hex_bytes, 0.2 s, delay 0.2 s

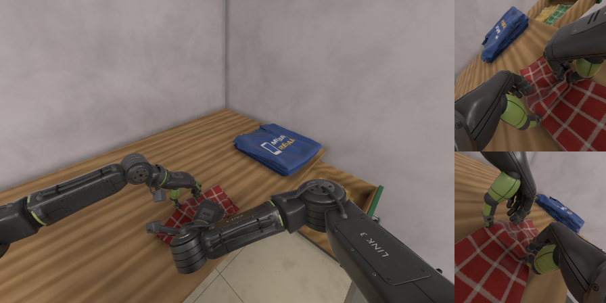R -65 517 328, -4 94 34, 29 -31 90, 0, tips 14 35 124, 21 47 125, 4 48 125, -13 47 122, -28 49 109. L -134 497 385, 3 100 -1, -80 2 -60, 50, tips 15 -14 124, 21 -79 125, 4 -80 126, -13 -80 122, -28 -82 109. Base. Head 0 36. Camera 1317, 0 59 80, 100 -1 0

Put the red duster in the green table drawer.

800800800800800800FFD80080080080080080080080080080080080080080080080280782480080080079C800800800800800800800800800800800800800800800800800800800800
